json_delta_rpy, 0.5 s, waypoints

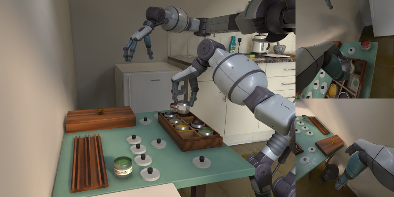R 659 -417 1053, 1 0 -100, 94 34 1, 119, tips 21 -14 152, 30 130 154, 6 130 155. L 545 -82 893, 1 0 -100, -70 71 -1, 30, tips 21 -22 153, 22 -91 154, 9 -55 79. Base. Camera 940 857 1196, -23 -93 -28, -97 25 -1

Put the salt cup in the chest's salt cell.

{"right": {"position": {"x": 0.0, "y": 0.1, "z": -0.1}, "rotation": {"roll": 0.1, "pitch": 0.0, "yaw": 0.0}, "thumb": {"thumb_x": -0.1, "thumb_y": 0.1, "thumb_z": 0.0}, "index": {"index_x": 0.1, "index_y": -0.1, "index_z": 0.0}, "middle": {"middle_x": -0.1, "middle_y": 0.0, "middle_z": 0.0}}, "left": {"position": {"x": -16.4, "y": -25.1, "z": -7.2}, "rotation": {"roll": 0.0, "pitch": 0.0, "yaw": 0.3}, "grip": 0.12, "thumb": {"thumb_x": 0.9, "thumb_y": -10.8, "thumb_z": -2.0}, "index": {"index_x": 1.2, "index_y": 9.9, "index_z": -1.3}, "middle": {"middle_x": 0.0, "middle_y": -0.1, "middle_z": 0.0}}, "base": {"forward": -0.1, "left": 0.0, "turn_left": 0.0}}
